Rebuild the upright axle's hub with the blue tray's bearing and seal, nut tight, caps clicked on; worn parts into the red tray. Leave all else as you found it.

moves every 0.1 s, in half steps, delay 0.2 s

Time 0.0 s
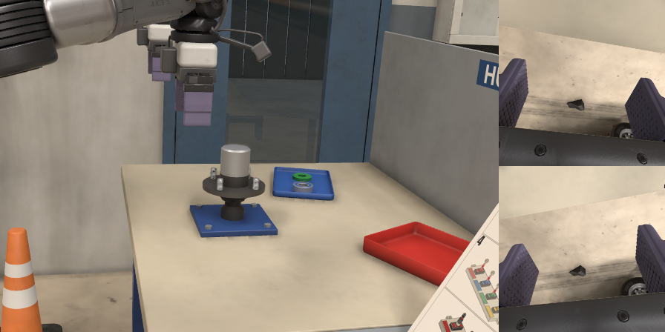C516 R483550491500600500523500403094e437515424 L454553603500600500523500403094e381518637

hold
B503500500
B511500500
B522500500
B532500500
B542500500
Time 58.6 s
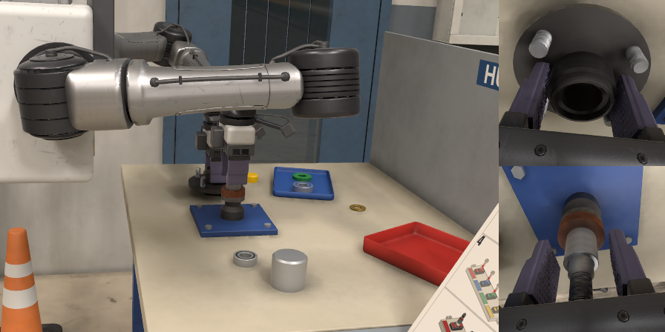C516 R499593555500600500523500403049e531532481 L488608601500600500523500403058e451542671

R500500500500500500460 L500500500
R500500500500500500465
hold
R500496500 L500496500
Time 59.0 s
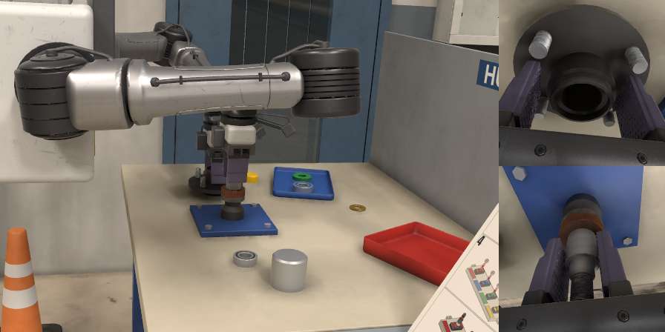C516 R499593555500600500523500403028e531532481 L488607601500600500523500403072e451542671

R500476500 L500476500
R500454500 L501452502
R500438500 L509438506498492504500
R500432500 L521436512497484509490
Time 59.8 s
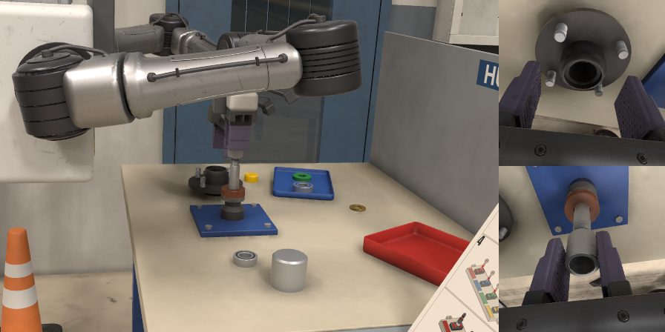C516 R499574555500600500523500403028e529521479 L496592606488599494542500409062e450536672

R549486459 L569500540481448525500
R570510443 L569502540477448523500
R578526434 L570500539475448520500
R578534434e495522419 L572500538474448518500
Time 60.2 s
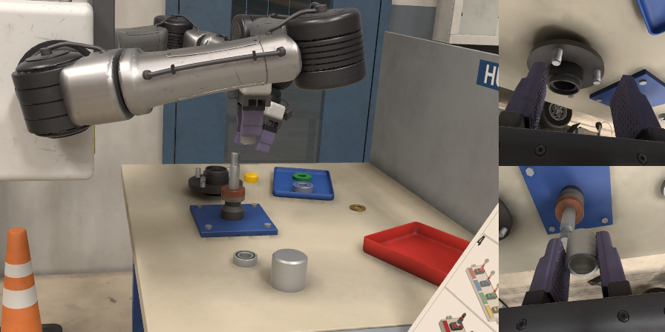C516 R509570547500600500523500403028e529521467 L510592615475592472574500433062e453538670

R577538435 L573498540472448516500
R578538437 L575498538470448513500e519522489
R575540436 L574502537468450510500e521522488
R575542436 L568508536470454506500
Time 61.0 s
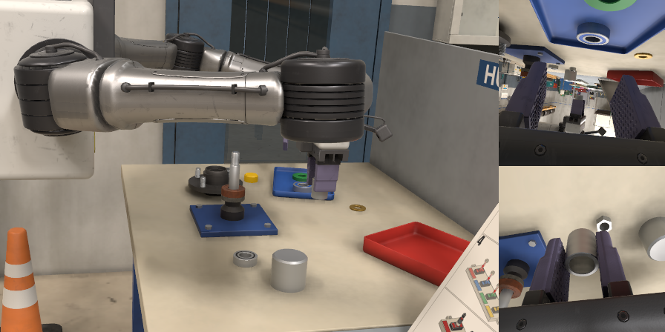C516 R541588520500600500523500403028e525533440 L539597629495567426600500494062e461550666

R512586492 L500530500
R502582499 L500510500500500500500
R498562501e502528506
R500538500e502514506
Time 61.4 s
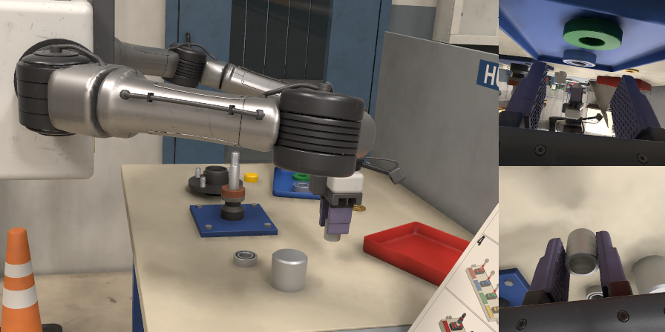C516 R544606517500600500523500403028e525543439 L539604630497567426600500496062e462553665

R501516502 L500500500
R500504500
hold
hold
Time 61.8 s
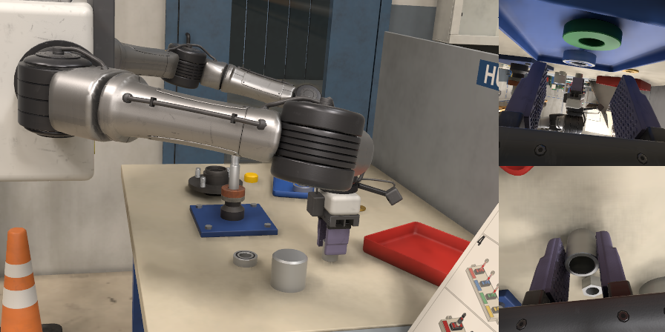C516 R544611517500600500523500403028e525545440 L539604630497567426600500495062e461554665

R500500500500500500515
hold
hold
hold
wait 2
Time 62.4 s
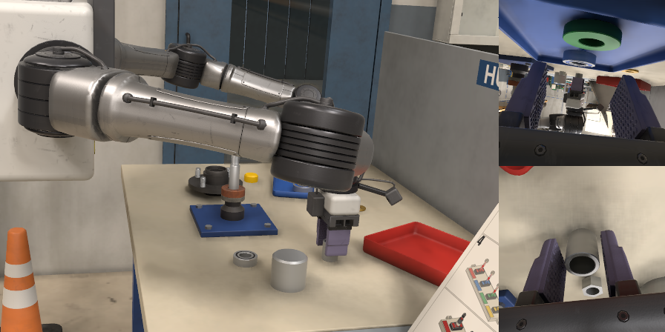C516 R544611517500600500523500403043e525545440 L539604630497567426600500495062e461554665

R500494500 L500502500
R500474500 L500516500
R500448500500502500500 L503532501e507508493
R497428502499504503500 L502534499
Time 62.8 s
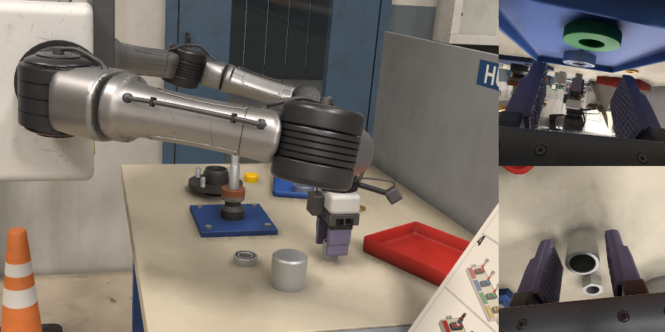C516 R544609517500600500523500403043e525544440 L539605630497567426600500495062e462554664

R490420507497508507500 L502526499
R475436517497518517500 L501516502
R462462529497528524523e509484528
R453484537497534531500e511496534
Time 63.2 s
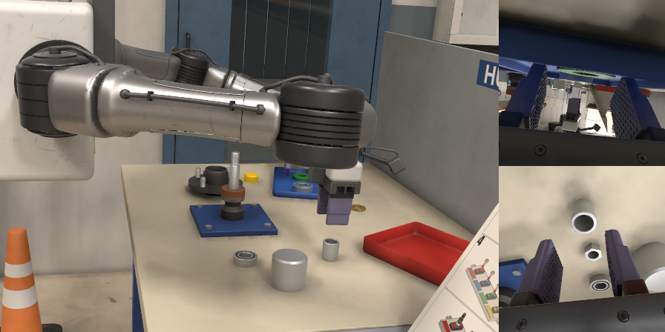C516 R542594518494600499516500401043e525538440 L540611630496567426600500495062e463557663

R446494542499538537500
R443498544503542539500
R443496544506542537500
R446496545508542536500
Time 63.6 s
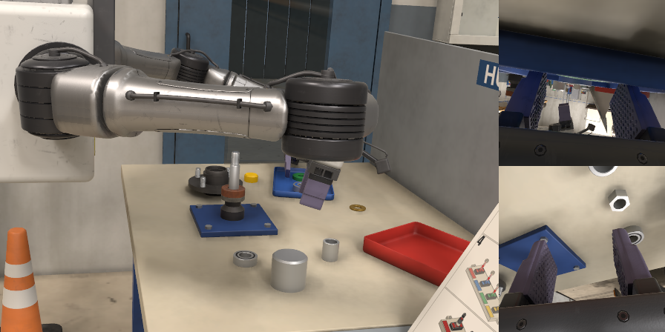C516 R532592526472596502492500400059e527538445 L540611630496567426600500495062e463557663

R447496546510542536500 L500502500
R445496547515542536500
R445496547518542534500
R448498548519538531500e494530487
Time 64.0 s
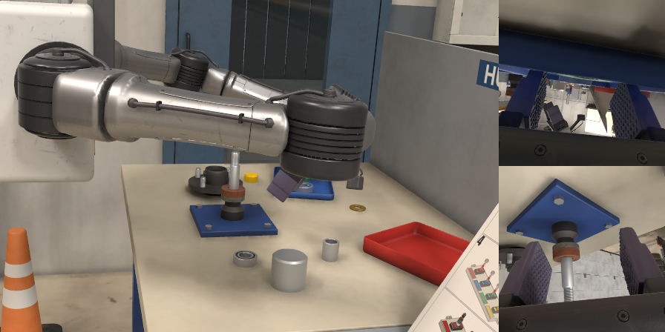C516 R519591537449583524457500410066e527546446 L540611630497567426600500495062e463557663

R450504547518534526500e493532490
R451516546511524516500
R450526544508512509500
R453532542
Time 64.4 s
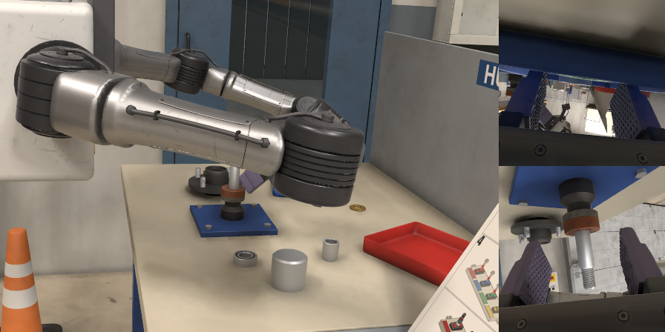C516 R508592548444569546436499423066e526553445 L540611630497567426600500495062e463557663

R457534537503502501500
R468526527
R476520519
R488510511
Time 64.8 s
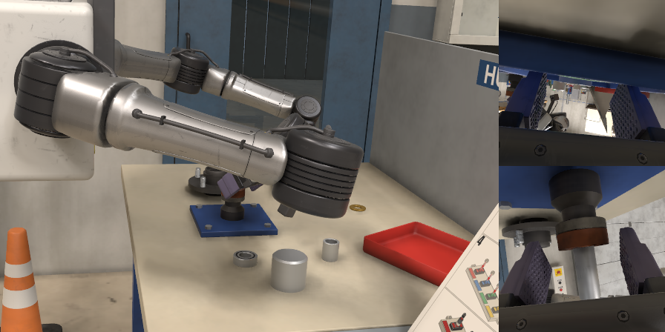C516 R498598556444567549435500424066e527558452 L540611630496567426600500495062e463557663

hold
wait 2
R500500500500500500460 L500500500500500500460
R500500500500500500460 L500500500500500500460
R500500500500500500460 L500500500500500500460
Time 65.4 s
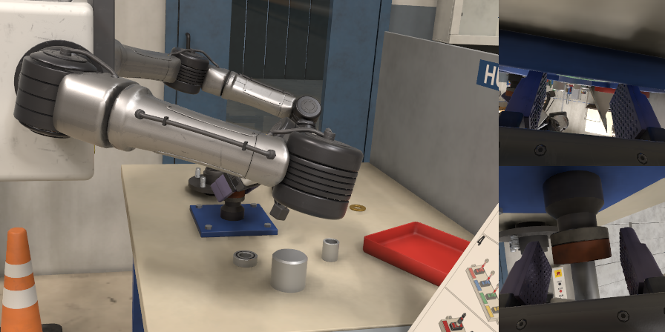C516 R497600557444567549435500424066e527558453 L540611630497567426600500495062e463557663

L500500500500500500460
R500500500500500500460 L500500500500500500460
R500500500500500500460 L500500500500500500490
R500500500500500500460 L500500500500500500490
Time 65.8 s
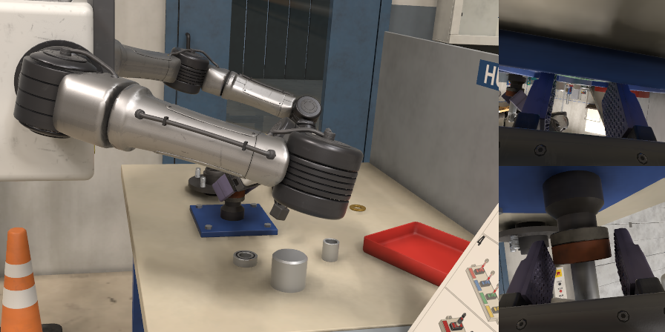C516 R497600557444567549435500424048e527558453 L540611630497567426600500495044e463557663

R500500500500500500490 L500500500500500500490
R500486500500500500490 L500486500
R500462500500500500490 L500462500
R503442501 L500434500
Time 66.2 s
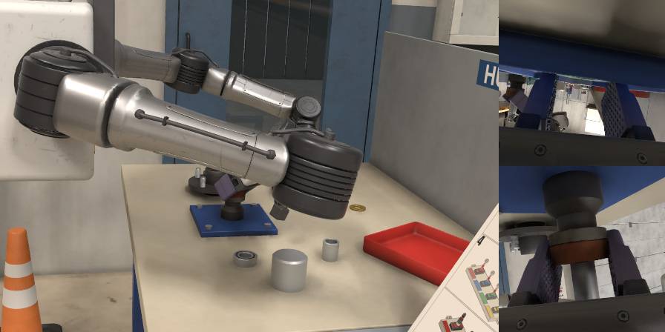C516 R497599557444567549435500424044e528558453 L540611630496567426600500495044e463556663

R503432501e506456498 L499414498
R500426500 L493410486
R500424500 L483422465e480462516
R502428499 L470442443500498500500e472468519
